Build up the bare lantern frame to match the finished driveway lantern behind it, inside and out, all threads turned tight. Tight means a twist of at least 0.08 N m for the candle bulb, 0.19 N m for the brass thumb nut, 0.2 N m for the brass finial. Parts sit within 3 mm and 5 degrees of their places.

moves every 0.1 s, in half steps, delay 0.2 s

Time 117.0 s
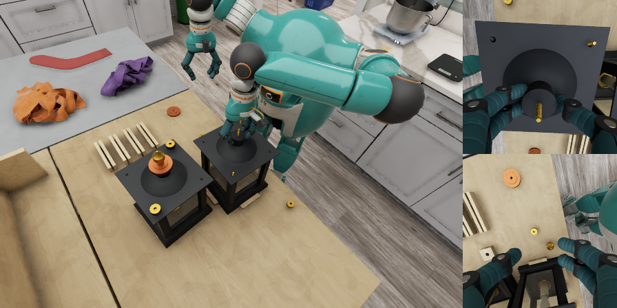C553 R484623425500600500591500542044t500469645i512530647m488530647e447560489 L513627362500600501421501439030t500525645i512477647m488478646e585574344

R500542489500458500500 Lt500491497i500507498m500507498
R497568482502434499500e492506467 L500496500t500501500i500499500m500499500
R497588475500414500500 L500492500t500502500i500498500m500498500
R498598473498402501500 L500474500t500503500i500497500m500497500
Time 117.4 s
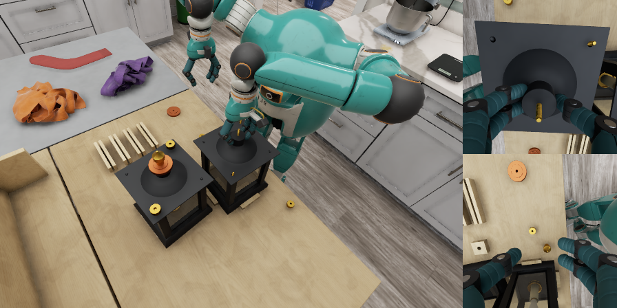C553 R484630423500600500580500560044t500469645i512530647m488530647e446561487 L513627362500600501421501439032t500526645i512477647m488477647e585574344

R499604475500396500500 L500456500t500503500i500497500m500496500
R496606474500392500500e485534433 L502438499t500505500i500494500m500494500
R496604474498394501500e488538434 L507434495499498498500t500503500i500496500
R498598473498400501500e488542436 L522454490499494498500m500497500
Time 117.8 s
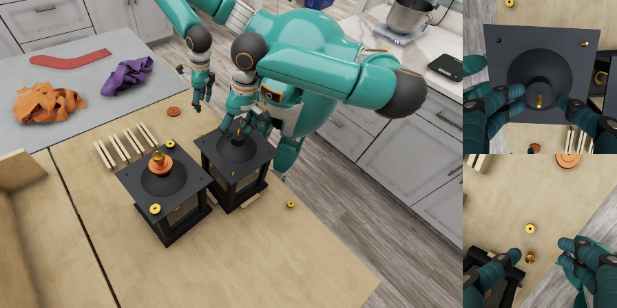C553 R484651418500600501519499598044t500469645i512530647m488530647e442566475 L513620362500600501421501439039t500529645i512473647m488473647e585572345

R498588477498412501500e493542443 L537482484500492500500
R500568483498438501500 L543498479500492500500
R501544491498466501500 L543502479498490501500
R499526498500486500500 L544506481500490500500
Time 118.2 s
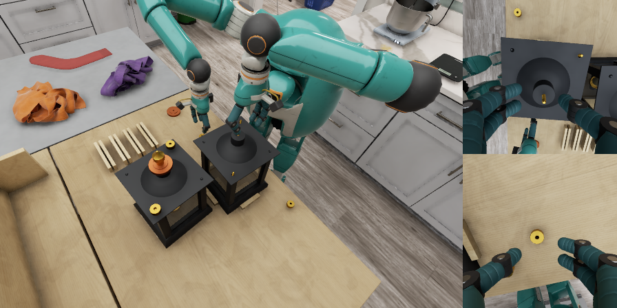C553 R483672412500600501451499587044t500469645i512530647m488530647e440574460 L518612359500600501423501436045t500531645i512470647m488469647e589568345

R498512501 L544508481500490500500
R500504500 L543508479500492500500
L545506478500490500500
L543506479500490500500
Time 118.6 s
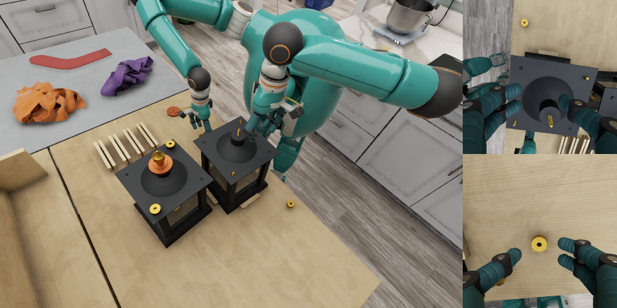C553 R483677412500600500443500582044t500469645i512530647m488530647e440578457 L528614355500600501428500430045t500531645i512470647m488469647e599568342

L543508479500490500500
L542508480499492498500e544500498
L543508479499492498500e545498500
L551508476500490500500
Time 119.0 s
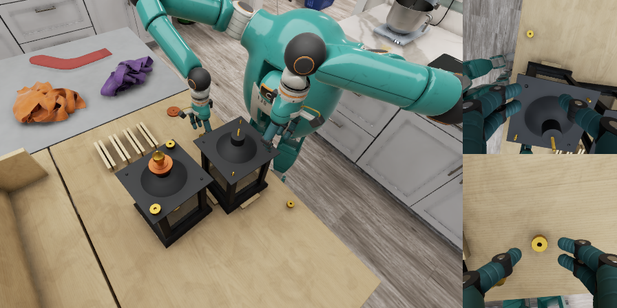C553 R483677412500600500443500582044t500469645i512530647m488530647e440578456 L537615350500600501434500425045t500531645i512470647m488469647e609569341

L562512472500486500500
L582514462500482500500
L596518455500480500500
R500500500 L600520453500480500500
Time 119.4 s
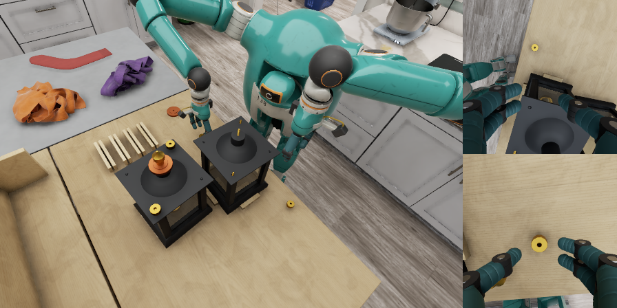C553 R483677411500600500443500582044t500469645i512530647m488530647e440578457 L549617345500600500440500420045t500531645i512470647m488469647e621570340

L591518457500480500500
L567512468499484498500
L543508479499490498500
L524506489
